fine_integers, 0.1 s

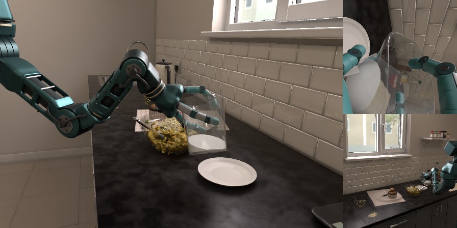R 254 -658 190, 38 -87 -30, -33 -43 84, 97, tips 0 -73 152, 23 13 150, -62 36 152. Camera -404 -868 385, 86 43 -28, 46 -89 3
25380,-65761,19034,19174,-779,6221,9728,0,-7330,15204,2251,1300,14980,-6194,3576,15211

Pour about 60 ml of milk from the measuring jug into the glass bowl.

28476,-65113,19446,19219,1496,6326,8192,-100,-4678,15423,2265,1250,14986,-2042,1875,15013
